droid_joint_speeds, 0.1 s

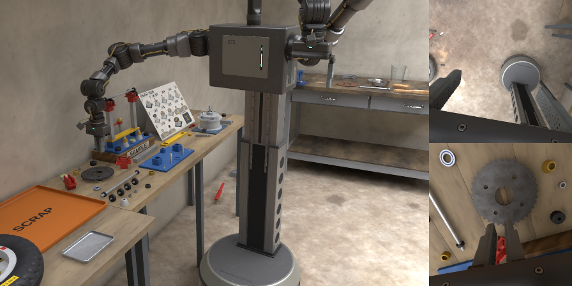R joints 74 65 -104 77 -61 0 103, 450 -575 132, 0 0 -100, 0 -100 0, 13. L joints -27 139 38 112 -72 39 146, 448 374 542, 0 0 -100, 0 -100 0, 110. Torso joints 905. Base. Camera 1631 714 785, -81 -47 -35, -50 87 0

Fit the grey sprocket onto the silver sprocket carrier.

[-0.38, -0.36, -0.03, -0.76, 0.35, 0.25, -0.27, 0.88, 0.02, -0.01, 0.00, 0.03, -0.01, 0.00, 0.01, 0.00, 0.000, 0.000, 0.000, 0.00]
